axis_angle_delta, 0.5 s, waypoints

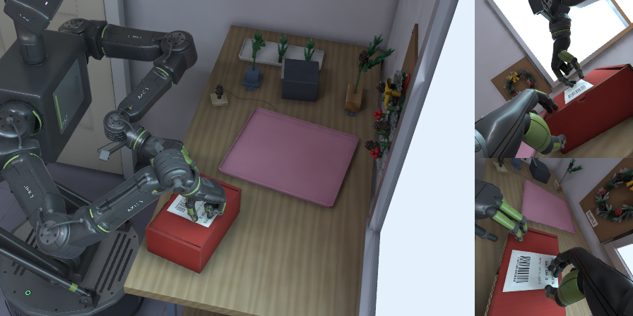R 534 -271 928, -6 -10 -99, 69 72 -11, 24, tips 15 29 124, 25 71 126, 7 65 125, -10 40 66, -22 39 60. L 454 -150 897, 60 -18 -78, -76 18 -63, 51, tips 15 -14 125, 24 -80 126, 6 -82 126, -10 -40 66, -21 -39 59. Base. Camera 755 -1200 2051, -11 71 -70, 98 20 5

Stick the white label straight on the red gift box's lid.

right position: 0.6 2.7 -0.6; rotation: -0.19 0.98 0.06 0.8; gripper: 2.2; thumb: 0.0 0.0 0.1; index: -0.1 -0.5 0.0; ring: 0.0 0.0 0.0; little: 0.0 0.0 0.0
left position: 0.1 -0.1 -1.0; rotation: 0.15 0.99 -0.03 1.7; gripper: 3.6; thumb: 0.0 0.0 0.0; index: -0.1 0.2 -0.1; middle: 0.0 0.9 -0.1; ring: 0.0 0.0 0.0; little: 0.0 0.0 0.1
base: 0.1 0.0 0.0
